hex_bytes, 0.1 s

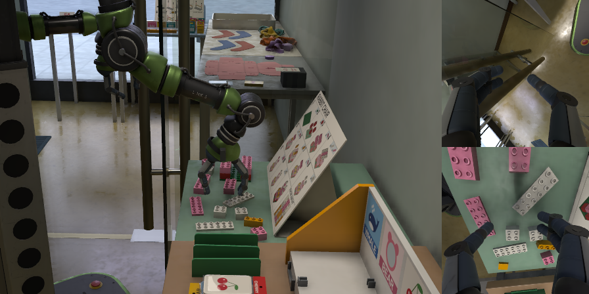R 20 619 1235, 4 100 0, 100 -4 -1, 74, tips 0 -46 146, 12 44 147, -12 45 147. L -306 470 1678, 49 85 21, -78 53 -34, 41, tips 0 29 145, 12 -28 147, -12 -28 147. Base. Camera 1436, 1 37 93, 100 -2 0

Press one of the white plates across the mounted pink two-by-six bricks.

6EF7BB80F81980E7A7681800800800800800800800800800800800800800800800AD1800800800800800800800800800800800800
